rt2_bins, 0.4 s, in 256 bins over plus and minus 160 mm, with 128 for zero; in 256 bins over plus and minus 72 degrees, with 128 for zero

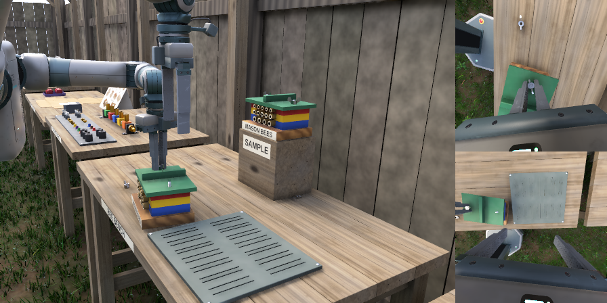R 482 -362 321, 0 0 -100, 0 -100 0, 128. L 503 -34 113, 0 0 -100, 90 43 0, 17. Base. Camera 289 -1192 495, 34 90 -28, 94 -35 2

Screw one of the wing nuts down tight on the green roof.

0 128 128 128 128 128 128 0 128 127 128 129 128 42 241 128 128 128
